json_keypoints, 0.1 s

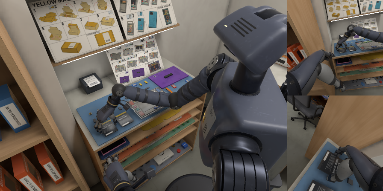R 587 -118 25, 0 1 -100, 66 75 1, 72, tips 15 2 125, 23 90 125, 7 89 125, -10 40 60, -21 40 54. L 391 145 145, -4 -56 -83, -84 46 -27, 96, tips 15 12 123, 21 -106 124, 4 -106 125, -13 -107 122, -28 -104 102. Camera 219 468 817, 20 -73 -66, -97 -23 -4
{"right": {"points": [586.4, -118.3, 144.9, 556.5, -152.2, 24.6, 617.3, -83.1, 25.3], "thumb": [15.1, 2.4, 124.9], "index": [23.3, 89.7, 125.3], "middle": [6.7, 89.4, 125.0], "ring": [-9.9, 40.2, 59.5], "little": [-21.0, 39.7, 53.9]}, "left": {"points": [395.5, 211.5, 244.3, 342.3, 171.5, 128.8, 440.1, 117.8, 160.7], "thumb": [15.0, 12.0, 123.1], "index": [21.1, -105.7, 124.2], "middle": [4.0, -106.2, 125.3], "ring": [-12.6, -106.9, 121.5], "little": [-28.2, -104.4, 102.2]}}

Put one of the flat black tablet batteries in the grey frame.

{"right": {"points": [586.4, -118.3, 156.8, 561.4, -146.7, 36.5, 612.6, -88.5, 37.1], "thumb": [16.1, 11.4, 124.9], "index": [22.8, 86.8, 125.4], "middle": [6.6, 85.2, 125.1], "ring": [-9.9, 41.3, 57.4], "little": [-20.7, 39.9, 52.9]}, "left": {"points": [395.5, 211.4, 244.3, 342.3, 171.4, 128.8, 440.2, 117.8, 160.6]}}
